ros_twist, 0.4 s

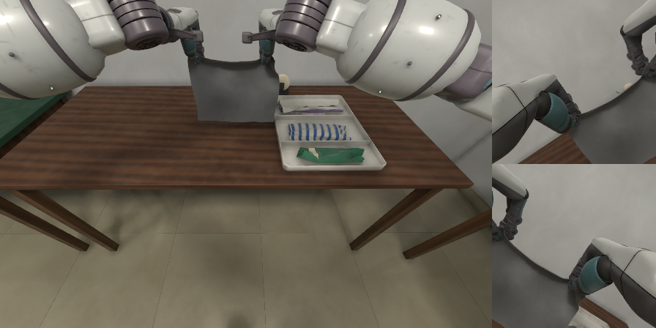R 852 -55 1111, 51 7 -86, 85 9 52, 0, tips 21 49 154, 25 65 155, 6 61 155. L 852 148 1113, 51 -5 -86, -85 9 -51, 0, tips 20 -47 153, 30 -63 155, 6 -60 154. Base. Head 0 49. Camera 233 0 1321, 66 0 -75, 0 -100 0

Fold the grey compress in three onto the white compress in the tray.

right_twist: {linear: {x: 0.000, y: 0.000, z: 0.000}, angular: {x: 0.00, y: 0.00, z: 0.00}}
right_gripper: {position: 0.000}
right_thumb: {thumb_x: 0.000, thumb_y: 0.000, thumb_z: 0.000}
right_index: {index_x: 0.000, index_y: 0.000, index_z: 0.000}
right_middle: {middle_x: 0.000, middle_y: 0.000, middle_z: 0.000}
left_twist: {linear: {x: 0.000, y: 0.000, z: 0.000}, angular: {x: 0.00, y: 0.00, z: 0.00}}
left_gripper: {position: 0.000}
left_thumb: {thumb_x: 0.000, thumb_y: 0.000, thumb_z: 0.000}
left_index: {index_x: 0.000, index_y: 0.000, index_z: 0.000}
left_middle: {middle_x: 0.000, middle_y: 0.000, middle_z: 0.000}
cmd_vel: {linear: {x: 0.000, y: -0.024}, angular: {z: 0.000}}
head: {pan: 0.00, tilt: 0.00}
